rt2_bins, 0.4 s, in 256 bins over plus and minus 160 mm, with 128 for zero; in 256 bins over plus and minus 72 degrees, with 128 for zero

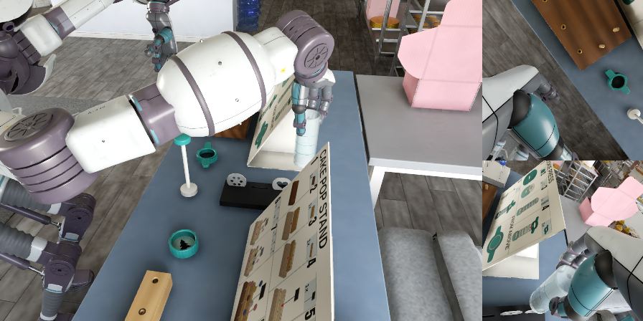R 917 -304 221, -1 0 -100, 67 74 0, 45, tips 22 24 153, 34 89 154, 9 90 154. L 553 39 225, -29 -84 -45, -14 -42 89, 84, tips 22 14 152, 22 -126 154, 8 -55 93. Base. Camera 684 -1012 667, 8 79 -61, 99 -12 -1

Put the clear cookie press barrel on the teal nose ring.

0 128 128 128 128 128 128 191 128 128 128 128 128 128 128 128 128 128 128 128 128 128 128 76 128 128 128 128 128 128 128 128 128 67 108 124
